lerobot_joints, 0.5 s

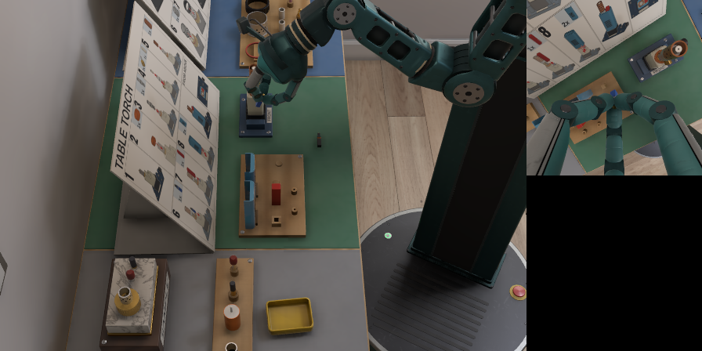R joints 72 7 117 23 -74 139, 250 -409 194, 6 -34 -94, -84 49 -23, 2, tips 0 -9 152, 8 5 152, -8 5 153. Torso joints 822. Base. Camera 1082 65 1209, -52 -30 -80, -48 88 -1
{"j1.pos": 72.1, "j2.pos": 7.5, "j3.pos": 117.4, "j4.pos": 23.4, "j5.pos": -74.5, "j6.pos": 138.9, "grip.pos": 2, "thumb_x.pos": 0.0, "thumb_y.pos": -9.5, "thumb_z.pos": 152.5, "index_x.pos": 7.9, "index_y.pos": 4.5, "index_z.pos": 152.0, "middle_x.pos": -8.5, "middle_y.pos": 4.9, "middle_z.pos": 152.7, "t1.pos": 822.2, "forward.pos": 0.0, "left.pos": 0.0, "turn_left.pos": 0.0}

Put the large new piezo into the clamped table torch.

{"j1.pos": 86.2, "j2.pos": 29.5, "j3.pos": 96.8, "j4.pos": 29.9, "j5.pos": -97.2, "j6.pos": 137.1, "grip.pos": 0, "thumb_x.pos": 0.0, "thumb_y.pos": -2.9, "thumb_z.pos": 149.4, "index_x.pos": 0.3, "index_y.pos": -0.2, "index_z.pos": 147.4, "middle_x.pos": 0.7, "middle_y.pos": -0.6, "middle_z.pos": 147.6, "t1.pos": 822.0, "forward.pos": 0.2, "left.pos": 0.0, "turn_left.pos": 0.0}
